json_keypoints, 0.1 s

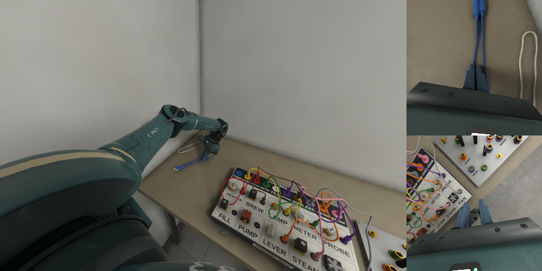R 349 -228 187, 24 -10 -97, -40 -92 0, 22. L 513 408 15, -36 22 -91, 51 86 0, 2. Base. Head 40 34. Camera 97 57 540, 63 53 -56, 64 -76 0
{"right": {"points": [320.6, -216.4, 302.7, 357.7, -209.2, 186.9, 341.1, -247.4, 186.7]}, "left": {"points": [557.1, 381.9, 123.9, 519.2, 417.7, 15.2, 507.8, 398.6, 15.2]}, "base": [0.0, 0.0, 0.000], "head": [0.700, 0.600]}

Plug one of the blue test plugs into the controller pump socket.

{"right": {"points": [320.9, -216.8, 302.4, 358.0, -209.6, 186.6, 341.4, -247.8, 186.4]}, "left": {"points": [569.3, 360.2, 123.4, 530.9, 395.2, 14.7, 520.6, 378.0, 14.7]}}
